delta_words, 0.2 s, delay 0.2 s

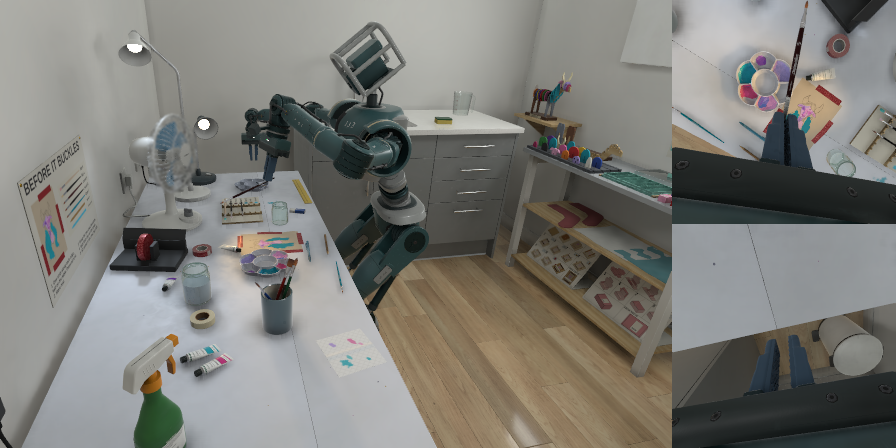R -387 608 2087, -1 100 1, -97 -1 -23, 12. L -189 415 1233, -22 97 -15, -54 0 84, 3. Base. Camera 685, 1 42 91, 100 -3 0

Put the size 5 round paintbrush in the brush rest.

R right 0 L right 0 close 3 B489433500
